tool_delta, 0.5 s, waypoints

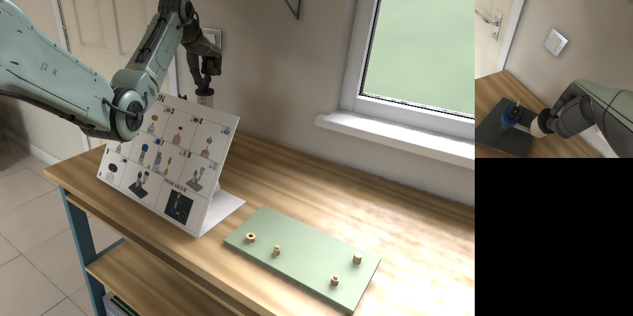R -98 318 1032, 3 100 6, 48 -7 87, 0, tips 19 47 147, 21 73 149, 8 54 76, -13 52 68. Camera 565, 1 49 87, 100 -2 0

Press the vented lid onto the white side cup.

R500502498500500500500t502512496i502488497m500500500r500500500
